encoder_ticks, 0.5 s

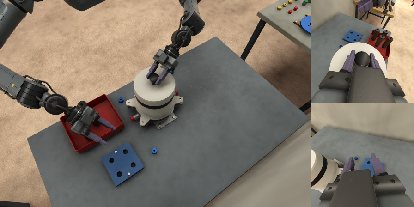R joints 21 68 -28 107 -31 -10 72, 597 -338 274, 76 38 -52, 44 -90 0, 52. L joints 43 29 -46 100 -58 -5 50, 504 -44 267, 15 -85 -51, -99 -17 0, 43. Torso joints 484. Base. Camera 913 -360 994, -38 30 -88, 63 78 -1
2290,2825,1728,3261,1698,1930,2866,52,2539,2377,1519,3181,1391,1989,2621,43,484,0,0,2048

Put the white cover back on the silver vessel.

2293,2822,1727,3258,1697,1930,2864,52,2529,2376,1515,3167,1405,1994,2600,33,485,0,0,2048
